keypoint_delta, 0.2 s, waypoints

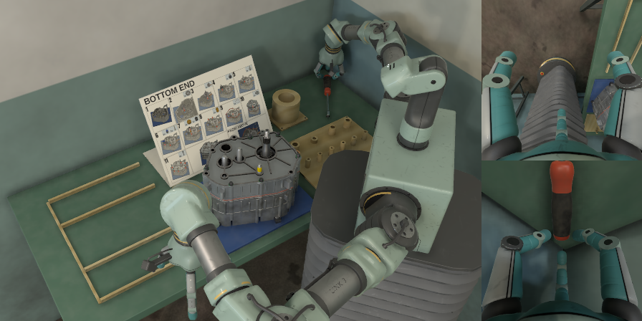R 346 1257 1760, 3 95 31, -82 -15 55, 39, tips 0 -28 147, 24 14 146, -24 14 147. L -95 983 642, 0 100 0, -88 0 47, 142, tips 0 82 146, 71 -41 147, -71 -41 147. Base. Camera 1295, 0 70 71, 100 0 0

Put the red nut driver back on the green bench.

R490460481504500495496500501t500501500i500500500m500500500 L500500499501501500501501500t500500500i500500500m501501500 B500501500
